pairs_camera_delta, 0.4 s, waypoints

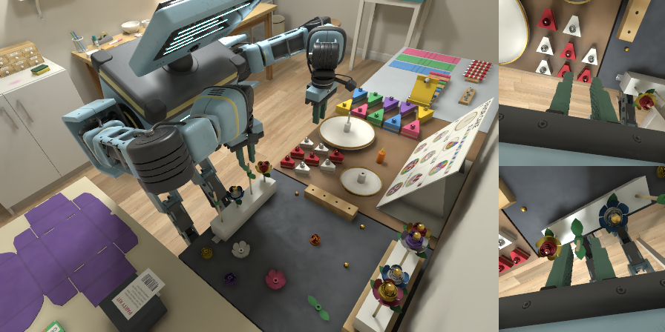R -7 -16 895, 11 76 65, -81 44 -38, 25. L 228 -160 979, 7 72 69, -64 56 -52, 24. Base. Camera 819, -7 -73 -68

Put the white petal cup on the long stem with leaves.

R: position x=-5 y=+107 z=-41 rotation rx=-0.3 ry=-12.3 rz=-10.6 grip=+40 | L: position x=+0 y=+0 z=-1 | base forward=+0 left=+0 turn_left=+0.0
